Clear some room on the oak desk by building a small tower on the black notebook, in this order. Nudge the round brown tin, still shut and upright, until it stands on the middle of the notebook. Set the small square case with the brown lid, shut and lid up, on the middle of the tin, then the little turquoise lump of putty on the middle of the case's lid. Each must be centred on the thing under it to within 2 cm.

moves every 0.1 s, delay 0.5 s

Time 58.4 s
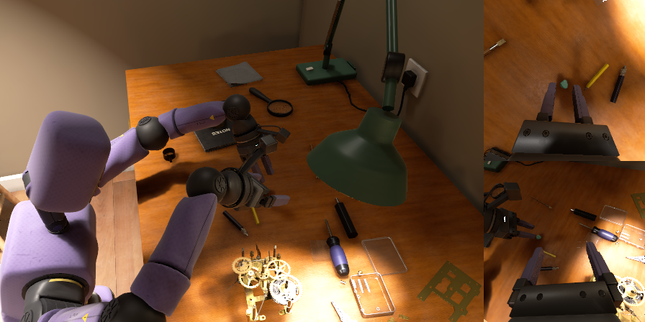C542 R517635383561559553566500424068e465619308 L517666421538587467434500425030e445644439

hold
L497500499
hold
L498499499
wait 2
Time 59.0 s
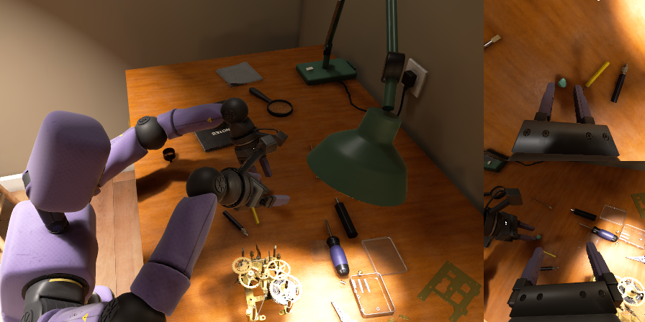C542 R517635383561559553566500424068e465619308 L516667420537587467434499425030e445645440

L499505498
L501510498
L502514497
L502515496
L502514497
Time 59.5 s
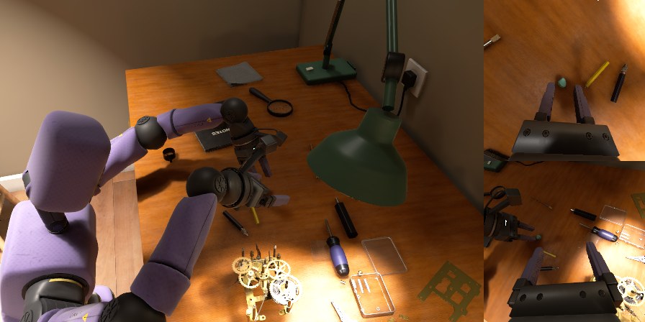C542 R517635383561559553566500424068e465619308 L516667420537587467434499425030e444645441

L501512497
L499506498
L498501499
hold
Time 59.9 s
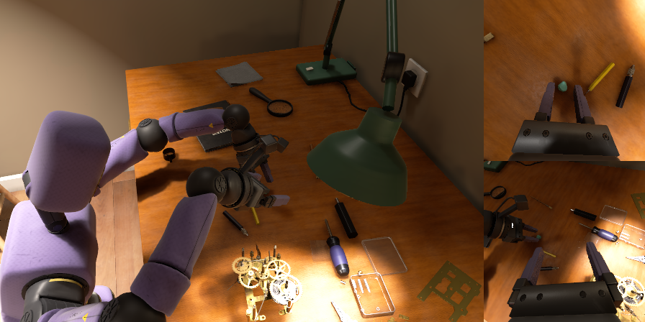C542 R517635383561559553566500424068e465619308 L517673419537587467434499425030e445648441

L498499499501500500482
hold
hold
L498500499500500499497
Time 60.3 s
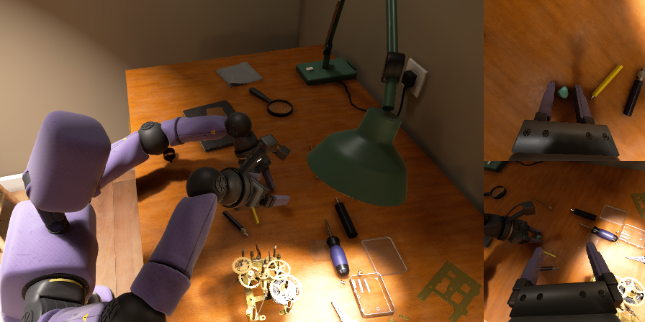C542 R517635383561559553566500424068e465619308 L518677419537587467434499425030e445649441

hold
hold
hold
hold
L497492501
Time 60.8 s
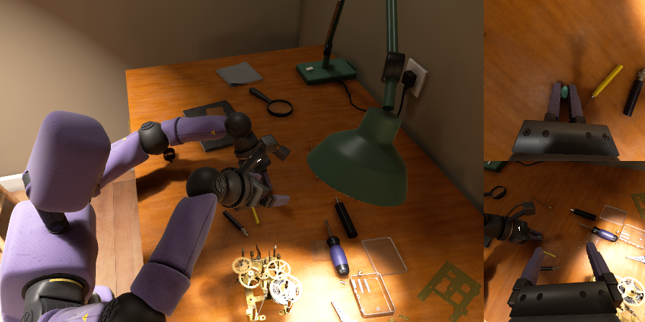C542 R517635383561559553566500424068e465619308 L518677419538587467434500425010e445649441

L495483503
L493477509
L493475515
L493479516
L494486513
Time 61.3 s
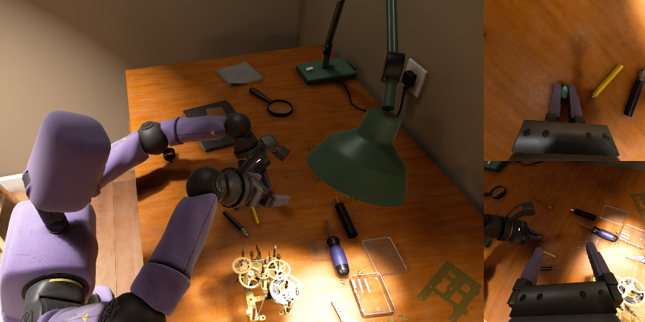C542 R517635383561559553566500424068e465619308 L518675419538587467434500425010e445649441

L496493507
hold
hold
hold
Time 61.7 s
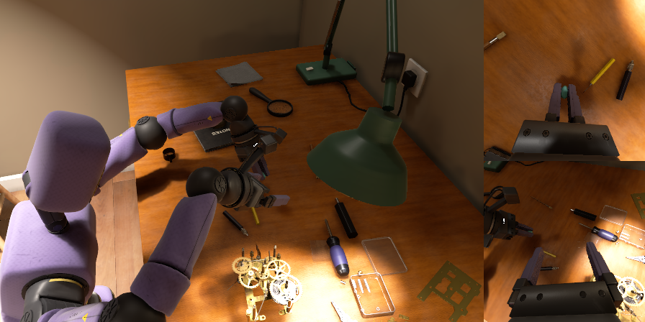C542 R517635383561559553566500424068e465619308 L516666425538586467434500425010e444644441

hold
L495499506500497500500
L491498514500494500500
L486497523500490500500
L483496530500487500500
